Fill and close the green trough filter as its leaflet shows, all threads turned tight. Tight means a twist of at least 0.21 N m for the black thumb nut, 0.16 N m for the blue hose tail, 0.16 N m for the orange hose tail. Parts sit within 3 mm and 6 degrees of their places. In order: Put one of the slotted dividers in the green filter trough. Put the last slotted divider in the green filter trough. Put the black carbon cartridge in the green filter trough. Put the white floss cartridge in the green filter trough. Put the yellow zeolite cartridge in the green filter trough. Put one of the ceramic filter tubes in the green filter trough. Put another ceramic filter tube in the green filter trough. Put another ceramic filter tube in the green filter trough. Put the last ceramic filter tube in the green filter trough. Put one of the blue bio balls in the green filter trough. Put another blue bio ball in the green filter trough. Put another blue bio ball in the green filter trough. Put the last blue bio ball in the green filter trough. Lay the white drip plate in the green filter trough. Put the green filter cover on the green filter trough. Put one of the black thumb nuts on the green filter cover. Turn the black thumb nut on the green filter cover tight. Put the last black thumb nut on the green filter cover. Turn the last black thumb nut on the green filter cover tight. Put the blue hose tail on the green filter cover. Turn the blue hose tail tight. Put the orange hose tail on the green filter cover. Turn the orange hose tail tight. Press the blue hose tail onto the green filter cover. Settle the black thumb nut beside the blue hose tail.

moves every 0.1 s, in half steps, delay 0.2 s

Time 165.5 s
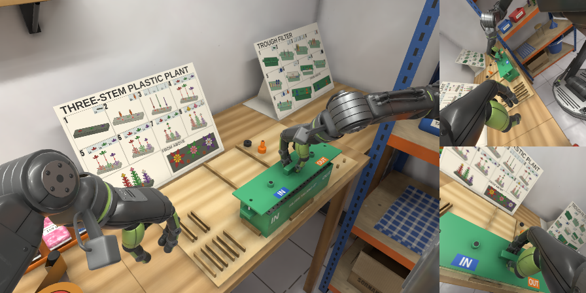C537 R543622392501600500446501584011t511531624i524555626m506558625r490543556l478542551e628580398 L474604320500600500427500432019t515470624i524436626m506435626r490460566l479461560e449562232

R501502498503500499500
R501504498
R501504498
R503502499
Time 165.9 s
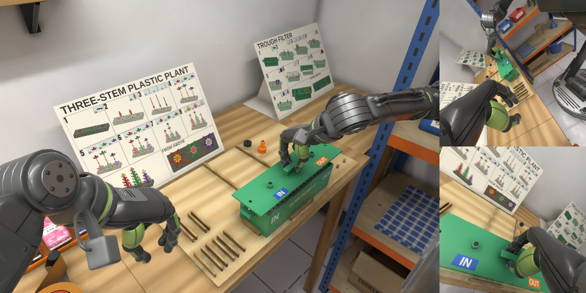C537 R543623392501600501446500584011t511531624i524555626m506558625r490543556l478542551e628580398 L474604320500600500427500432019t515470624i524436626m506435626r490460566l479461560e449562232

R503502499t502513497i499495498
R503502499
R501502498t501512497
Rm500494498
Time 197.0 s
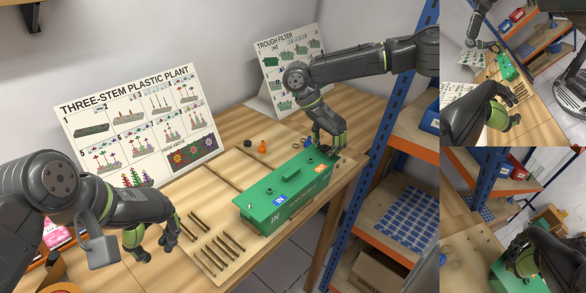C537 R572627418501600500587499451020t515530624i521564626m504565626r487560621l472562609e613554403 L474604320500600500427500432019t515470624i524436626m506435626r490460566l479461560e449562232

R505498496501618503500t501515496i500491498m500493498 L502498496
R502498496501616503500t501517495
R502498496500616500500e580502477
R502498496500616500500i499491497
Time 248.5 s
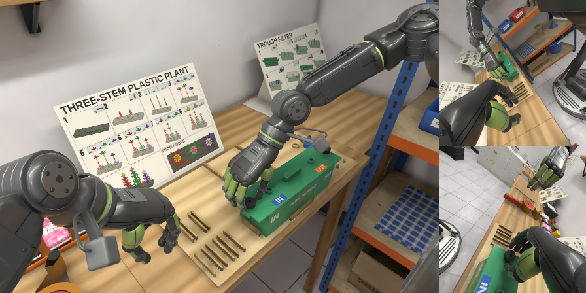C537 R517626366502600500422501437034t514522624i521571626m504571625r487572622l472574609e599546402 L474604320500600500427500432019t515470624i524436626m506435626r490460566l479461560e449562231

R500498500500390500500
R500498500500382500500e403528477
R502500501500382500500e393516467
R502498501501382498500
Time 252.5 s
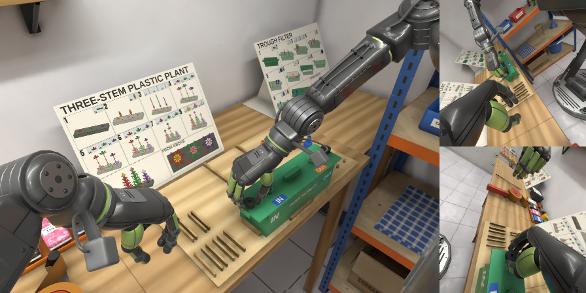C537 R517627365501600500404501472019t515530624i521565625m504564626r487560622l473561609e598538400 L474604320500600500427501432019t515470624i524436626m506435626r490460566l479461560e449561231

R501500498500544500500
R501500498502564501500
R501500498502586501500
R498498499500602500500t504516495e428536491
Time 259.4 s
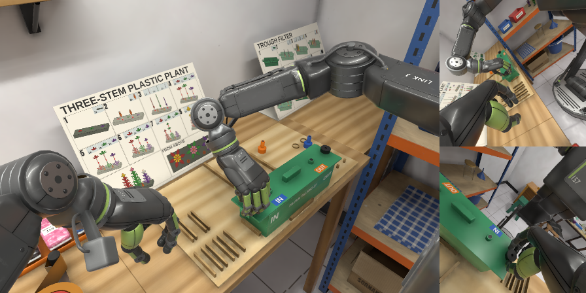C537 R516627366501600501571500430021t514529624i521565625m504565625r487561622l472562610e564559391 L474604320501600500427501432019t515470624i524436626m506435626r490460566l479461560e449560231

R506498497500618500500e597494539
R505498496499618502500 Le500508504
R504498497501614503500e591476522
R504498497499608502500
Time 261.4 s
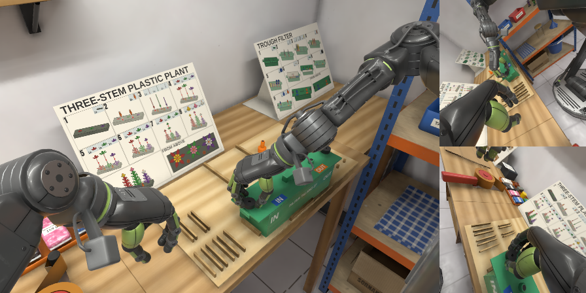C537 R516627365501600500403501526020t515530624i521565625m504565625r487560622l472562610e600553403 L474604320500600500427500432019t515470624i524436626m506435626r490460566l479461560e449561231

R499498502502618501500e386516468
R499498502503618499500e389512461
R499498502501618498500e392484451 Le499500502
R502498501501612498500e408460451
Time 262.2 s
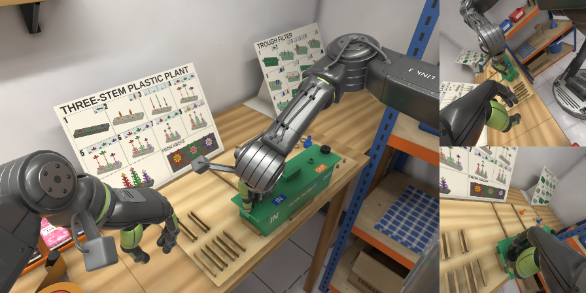C537 R515627366500600500517500599019t515530624i521564625m504565625r487560622l472562610e563555391 L473604320500600500427501432019t515470624i524436626m506435626r490460566l479461560e449561232

Rt501510497
Rt501512497
R503498499t501506498i500496499m500498499
Rt500501500i500500501m501500500
R502496501500474500500t500498500i500502500m500502500r500502500l500502500e511486506
R502494501500428500500t500496500i500504500m500504500r500505500l500505500
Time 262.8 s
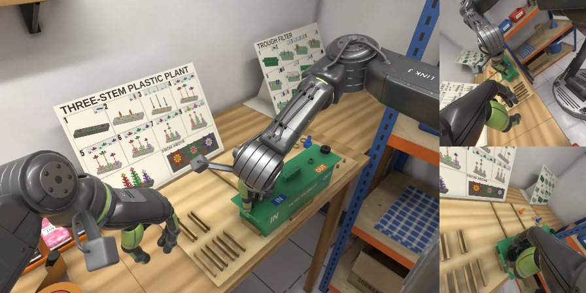C537 R515627366501600500517500599020t515530624i521564625m504565625r487560622l472562610e563556390 L474604320500600500427501432019t515470624i524436626m506435626r490460566l479461560e449561231

R504492500500396500500t500494500i500506499m500506500r500512500l501509500e564460532
R505492498500384500500t499494500i500504500m500504500r500509500l501509500e581460535
R505494498500382500500t500497500r500507500l500507500e598468537
R505498498500382500500t500499500
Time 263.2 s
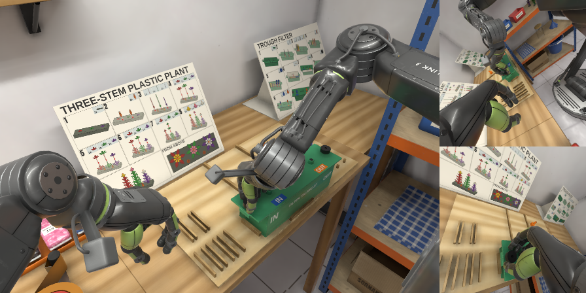C537 R515627366501600500473500596029t516525624i522569625m504569625r487565622l472567610e570550394 L474604320500600500427501432019t515470624i524436626m506435626r490460566l479461560e449561231

R505498498498384499500e601476523
R505498498497388501500e581464510
R505496498499406502500
R502494501498440504500
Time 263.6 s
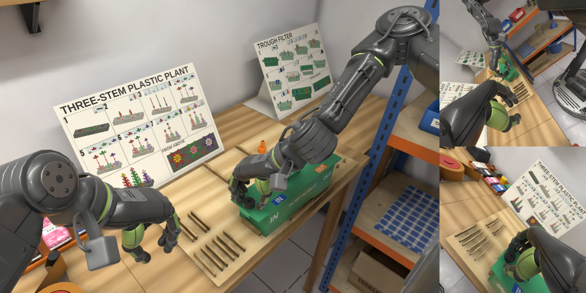C537 R516627366502600500409502541034t515522624i522570625m504571625r487572622l473574610e591544401 L474604320500600500427501432019t515470624i524436626m506435626r490460566l479461560e449561231

R500496500499470502500
R500498500499480502500
R503498499498482499500
R504498500498484499500i499501500
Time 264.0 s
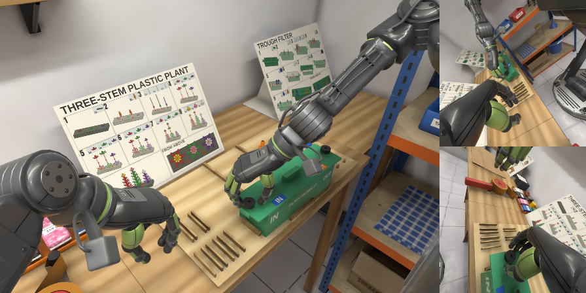C537 R516626366501600500400501494034t515522624i522570625m504571625r487572622l473574610e597537400 L474604320500600500427501432019t515470624i524436626m506435626r490460566l479461560e449561231

R503498499500484500500
R503500499500482500500
R502500496500482500500
R503498499500482500500
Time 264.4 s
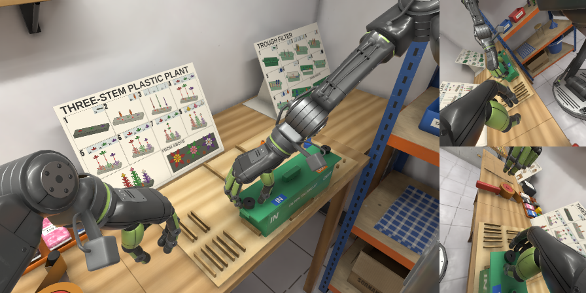C537 R516626366501600500402501481034t515522624i521571625m504571625r487572622l473574610e595533398 L474604320500600500427500432019t515470624i524436626m506435626r490460566l479461560e449561231

R504498502500484500500e477474483
R501496503502484501500
R503500499500482500500
R504500497500476500500
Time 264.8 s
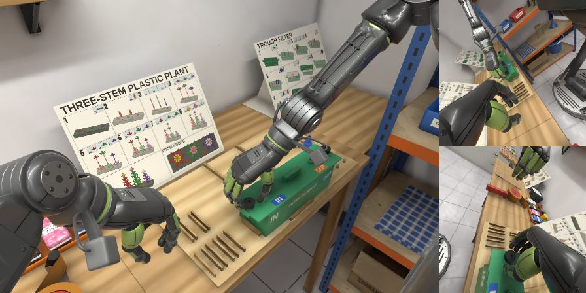C537 R516626366501600500405501468034t515522624i521571625m504571625r487572622l473574610e589525394 L474604320500600500427501432019t515470624i524436626m506435626r490460566l479461560e449561231

R504500500500462500500e554604543
R506498501500448500500
R506498501497442501500
R503496499499434502500
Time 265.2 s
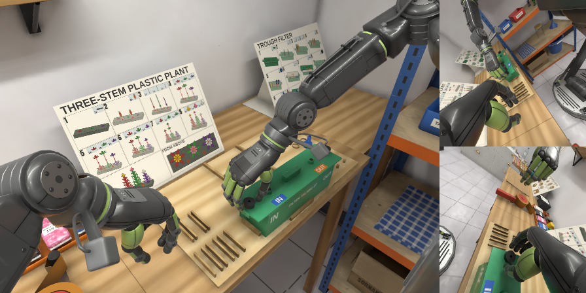C537 R516626366501600500413501450034t515522624i521571625m504571625r487572622l473574610e596538400 L474604320500600500427501432019t515470624i524436626m506435626r490460566l479461560e449561231

R502498501500414500500e457552500
R500500500500396500500
R500500500500386500500e406532481
R502500501500382500500
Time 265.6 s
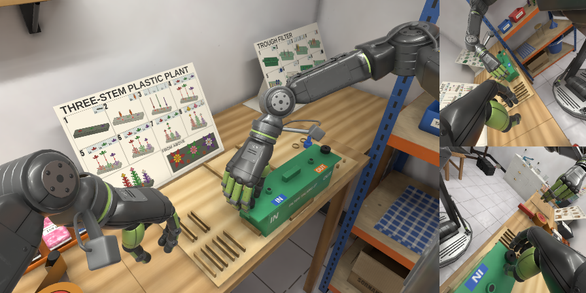C537 R517626366501600500449501414034t515522624i521571625m504571625r487572622l473574610e595554403 L474604320500600500427500432019t515470624i524436626m506435626r490460566l479461560e449562231

R500498500500382500500e396508462
R501500498503382499500
R502500501503380499500e406496451
R501502503503382499500
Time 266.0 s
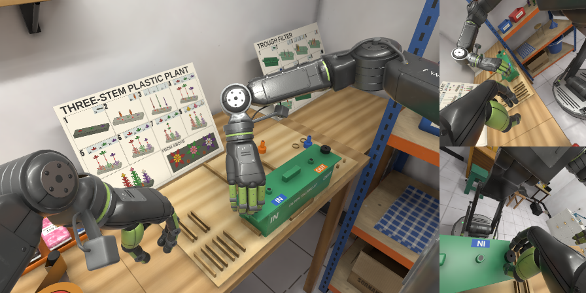C537 R516626366501600498531498405034t515522624i521571625m504571625r487572622l473574610e576559397 L474604320500600500427500432019t515470624i524436626m506435626r490460566l479461560e449561231

R501504503504382500500e435486456
R501504503504392500500
R501500503503434499500
hold
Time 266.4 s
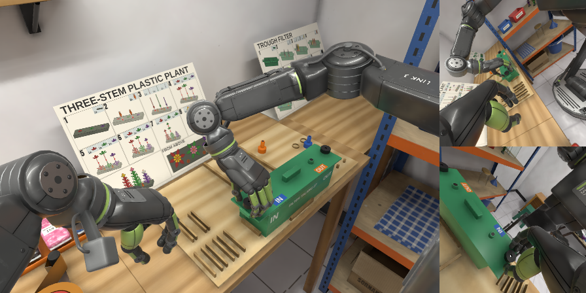C537 R516627366501600499593499463034t515522624i521571625m504571625r487572622l473574610e560558388 L474604320500600500427501432019t515470624i524436626m506435626r490460566l479461560e449561231

hold
R502498501502500501500
Rt500507500i500493500m500493500r500492500l500494500
R503498499t500502500i500499500m500499500r500494500
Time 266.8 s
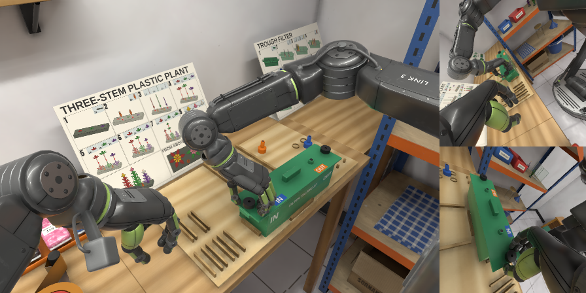C537 R516627367501600500600499491034t515522624i521571625m504571625r487572622l473574610e557557386 L474604320500600500427501432019t515470624i524436626m506435626r490460566l479461560e449561232

R504498500502502501500t500508498i500496499m500498499r501494499l500494499
Rt500504500i500495500m500495500r501494499l500494499
R504500502500502500500t500503500i500496500m500496500r500495500l500495500
Rt500497501i500497501m500496501
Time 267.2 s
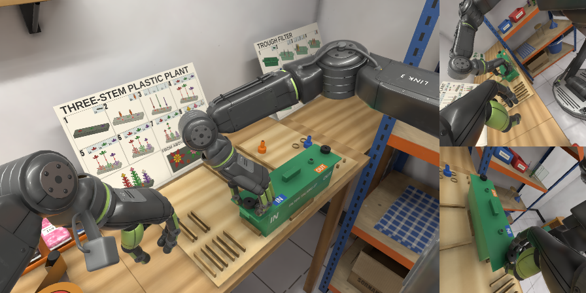C537 R516627366501600500600499491027t515526624i521568625m504568625r487566622l472568609e557557386 L474604320500600500427501432019t515470624i524436626m506435626r490460566l479461560e449561231

R504498500500514500500t500502500i500499500m500500499r500498500l500498500
R504498500500556500500t501510497i500496498m500499499e514508512 Le499500502
R504500500499596502500t501517495i500493497m500497498
R504500500499612502500t502516495i500492497m500495498e553512537
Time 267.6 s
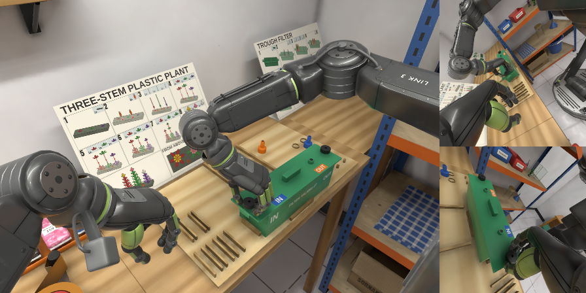C537 R516627367501600501599499486023t515526625i521565626m504564625r487561622l472563609e557557386 L474604320500600500427501432019t515470624i524436626m506435626r490460566l479461560e449561231

R505498498500616500500t501512497m500495499
R505498498502616501500t502513497e581502544
R505498498502616501500
R504498497501618503500t502514496i499491498m501494498r500499500l500499500e599492540
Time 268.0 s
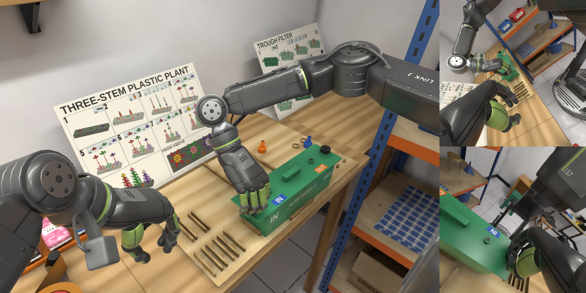C537 R516627367502600500561499421019t515530624i521564625m504565625r488560621l472562609e568560393 L474604320500600500427501432019t515470624i524436626m506435626r490460566l479461560e449561232

R504498497499616502500m501493498
R503498499501612503500e587472520
R503498499501606503500
R503498499501584503500
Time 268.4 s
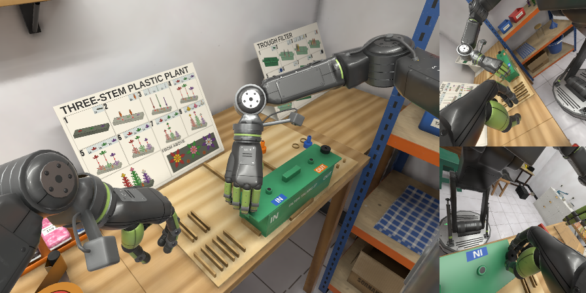C537 R516627366502600500480500402019t515530624i521564625m504565625r488559621l472562609e588558401 L474604320500600501427501432019t515470624i524436626m506435626r490460566l479461560e449561231

R503498499499562502500e522456498
R500498500502550501500
R500498500502548501500
R502498501502546501500
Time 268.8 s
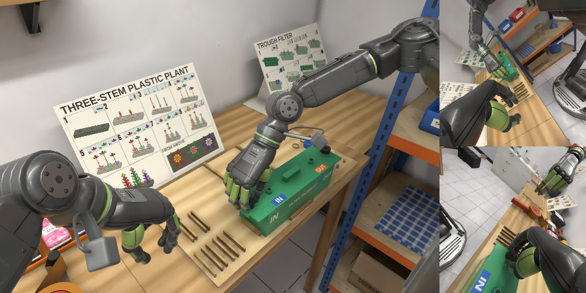C537 R516627366501600499425500434019t515530624i521564625m504565625r488559621l472561609e599549403 L474604320500600500427501432019t515470624i524436626m506435626r490460566l479461560e449561231

R503498499500542500500e473436479
R504500497501536498500t500513496m500494498e489474492
R504500497500534500500t500514496
R503498499500536500500e525556518
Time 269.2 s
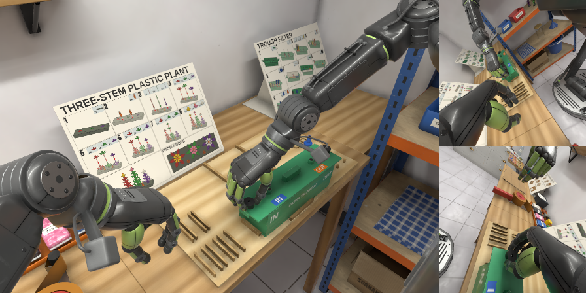C537 R516627366501600500407501462019t516530624i521564625m504564625r488559621l472561609e596536399 L474604320500600500427500432019t515470624i524436626m506435626r490460566l479461560e449561232

R504498502500538500500t502515496
R504498502502538501500e520564513
R503500499502548501500e512570511
R502500501500574500500
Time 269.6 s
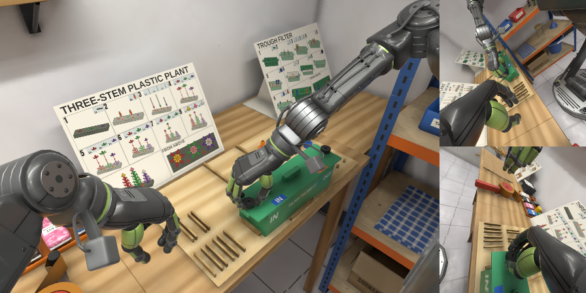C537 R516627365501600499401501487019t515530624i521564625m504565625r488559621l472561609e600544402 L474604320500600500427500432019t515470624i524436626m506435626r490460566l479461560e449561231

R502498501500596500500
R502500501500608500500e417532489
R501500503500614500500
R501498503503618499500e386518468
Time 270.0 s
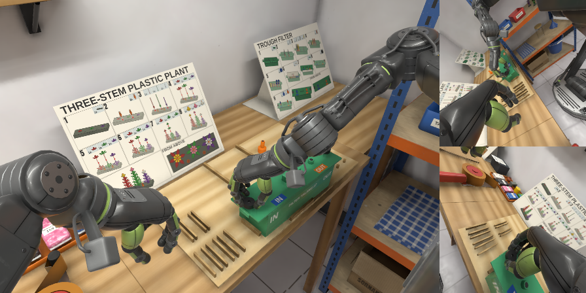C537 R516627365501600499407501538019t516530624i521564625m504565625r488559621l472561609e596557403 L474604320500600500427501432019t515470624i524436626m506435626r490460566l479461560e449562231

R502498501503618499500e389508461
R502498501501616498500e395474450 Le500504500
R504498502501606498500e411456450
R504498500501564498500
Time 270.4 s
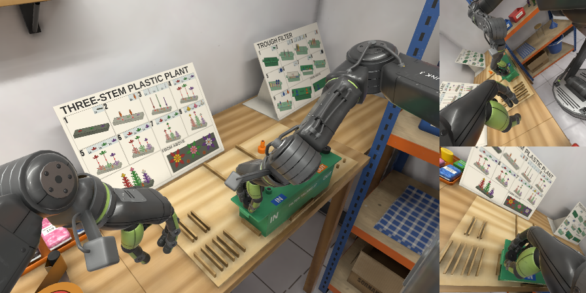C537 R515627366500600500468500595019t516530624i521564625m504564625r488559621l472561609e574561397 L474604320500600500427500432019t515470624i524436626m506435626r490460566l479461560e449561232

R504498500500524500500
R504498500500504500500
hold
Rt500510497i500494498m500495498
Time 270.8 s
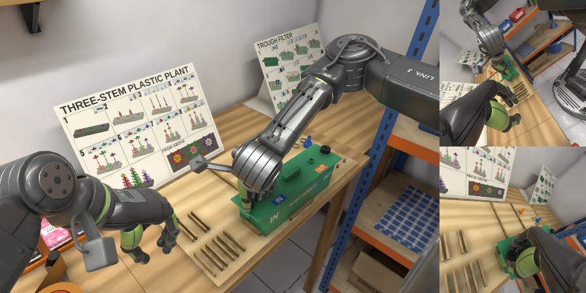C537 R515627366501600500518500598019t515530624i521564625m504565625r488559621l472561609e563556390 L474604320501600500427501432019t515470624i524436626m506435626r490460566l479461560e449562232

Rt500503499i500498499m500499499
R503496499500488500500t500499500i500501500m500501500r500501500l500501500
R503494499500446500500t500497500i500503500m500504500r500504500l500504500e525476513
R503492499499406502500t500494500i500505500m500505500r500507500l500507500 Le499494502
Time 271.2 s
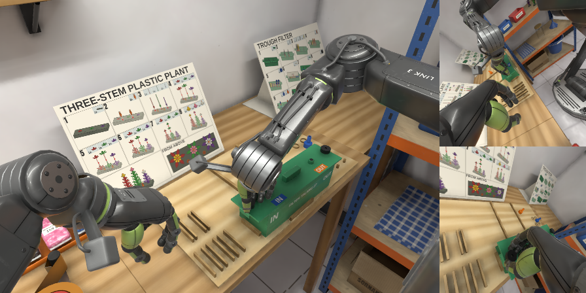C537 R515627366501600501518499598020t516530624i521564625m504565625r488559621l472561609e563556390 L474604320500600500427501432019t515470624i524436626m506435626r490460566l479461560e449562231

R504492500500386500500t499493500i500506500m500506500r500509500l500510500
R506492501500382500500i500504500m500503500r500509500l500509500e594466537
R505496498498382499500t499498500e607472537
R504496497497382501500e607476528
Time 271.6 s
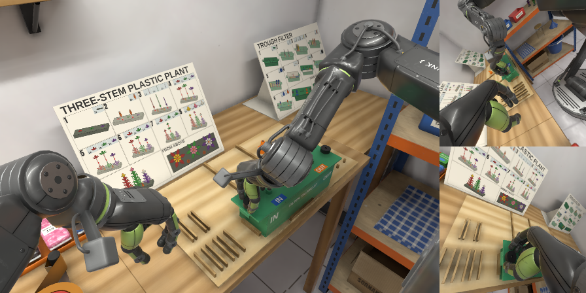C537 R515627366501600500461500592031t516524624i521569625m504570625r488566621l472568609e573550395 L474604320500600500427501432019t515470624i524436626m506435626r490460566l479461560e449561231

R504498500499386502500t500501500
R504498500499394502500e560460503
R502496501499426502500
R499494502498460504500
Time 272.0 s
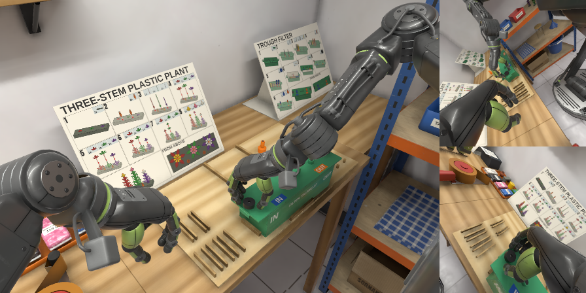C537 R516627365502600500405502530034t515522624i521571625m504571625r488572621l472574609e593544401 L474604320500600500427501432019t515470624i524436626m506435626r490460566l479461560e449561231

R501498498499478502500
R503498499500484500500
R503498499500484500500
R502496501500482500500
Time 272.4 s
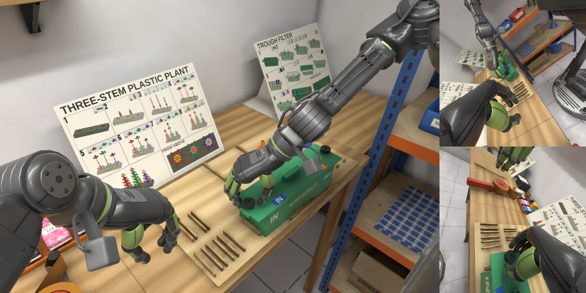C537 R516627366501600500400501492034t515523624i521571625m504571625r488572621l472574609e596537400 L474604320500600500427501432019t515470624i524436626m506435626r490460566l479461560e449561231

R503498499500482500500
R503498499498482499500
R503498499498482499500
R502498501502484501500e473468479
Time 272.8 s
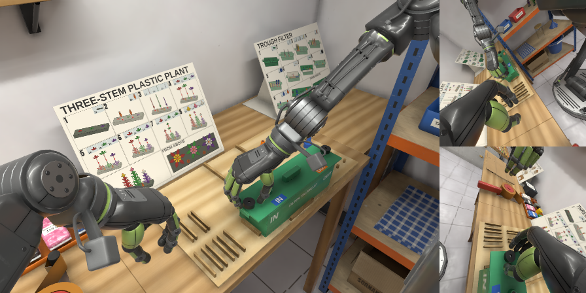C537 R516626366501600500402501479034t515523624i521571625m504571625r488572621l472574609e594532398 L474604320500600500427500432019t515470624i524436626m506435626r490460566l479461560e449560231

R502498501502484501500e496500498
R503500499500484500500
R504498500500482500500
R505500498500470500500
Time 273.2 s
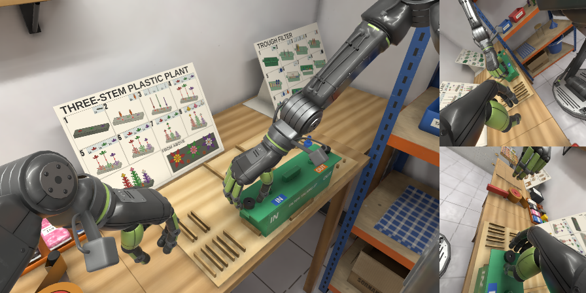C537 R516626366501600500406501467034t515523624i521571625m504571625r488572621l472574609e590526394 L474604320500600500427501432019t515470624i524436626m506435626r490460566l479461560e449561231

R504500500500454500500e551612541
R506498501498442499500
R504498502497440501500
R502498501499424502500e471554503
